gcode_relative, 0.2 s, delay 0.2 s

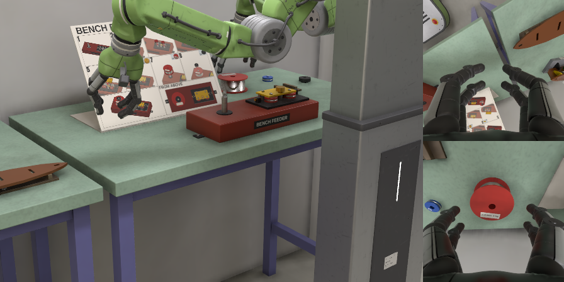R 640 -193 88, 30 0 -95, 1 100 0, 118, tips 18 -67 146, 18 67 147, -18 67 146, -18 -67 147. L 244 480 157, 41 4 -91, 42 88 22, 30, tips 18 23 146, 18 -23 146, -18 -23 147, -18 23 147. Base. Camera -1003 1163 569, 75 -58 -33, -61 -79 0

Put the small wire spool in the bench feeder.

T1 G91 G1 X0.2 Y0.3 Z0.2 A0.0 B0.0 C0.0 S118.4
T2 G91 G1 X-0.4 Y0.0 Z0.1 A0.0 B0.0 C0.0 S30.0
